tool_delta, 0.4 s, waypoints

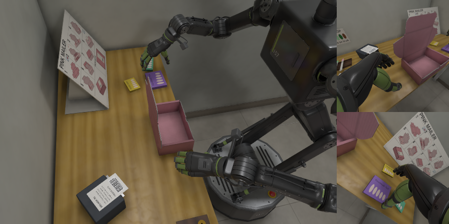R -28 806 957, -3 99 10, -94 0 -35, 96, tips 15 -12 123, 21 106 124, 4 106 125, -12 106 122, -28 104 103. L 107 793 460, -13 82 56, 99 15 1, 64, tips 15 -7 125, 21 -86 125, 4 -87 125, -12 -87 122, -27 -89 109. Base. Camera 1680, 3 77 64, 100 -4 0

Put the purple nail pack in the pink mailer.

R506499601501499506500t500501500i500500500m500500500r500500500l500501500 L499499500501500499501t500500500i500500500m500500500r500500500l500500500 B500500500
